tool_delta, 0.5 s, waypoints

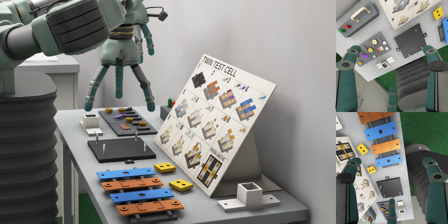R -101 330 1276, 1 100 0, -91 1 41, 142, tips 0 -82 147, 71 41 147, -71 41 147. L -94 275 1620, 1 100 0, 33 0 -95, 142, tips 0 82 147, 71 -41 147, -71 -41 147. Base. Camera 535, 1 27 96, 100 -4 0

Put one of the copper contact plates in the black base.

R499491505499500500500 L508507504501499500500 B500500500
